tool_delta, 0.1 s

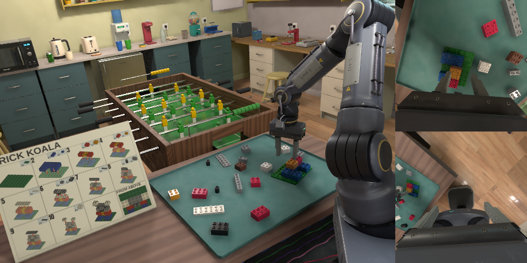R 643 261 867, 0 100 0, 96 0 -28, 110. L 260 560 978, 0 100 0, -82 0 57, 48. Base. Camera 642, -4 41 91, 100 10 0

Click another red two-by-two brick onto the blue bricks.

R500500500500500500500 L535519502500500482500 B500500500
